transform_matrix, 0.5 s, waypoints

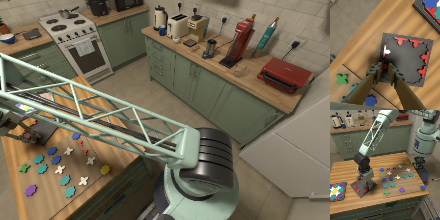R 857 546 40, 0 -1 -100, 56 -83 1, 27. Base. Camera 33 161 821, 43 -40 -81, -68 -73 0
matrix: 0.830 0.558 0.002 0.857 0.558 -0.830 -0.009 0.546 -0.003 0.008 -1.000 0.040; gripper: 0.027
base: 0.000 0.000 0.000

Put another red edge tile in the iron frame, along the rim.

matrix: 0.830 0.558 0.001 0.857 0.558 -0.830 0.003 0.546 0.002 -0.002 -1.000 0.044; gripper: 0.042
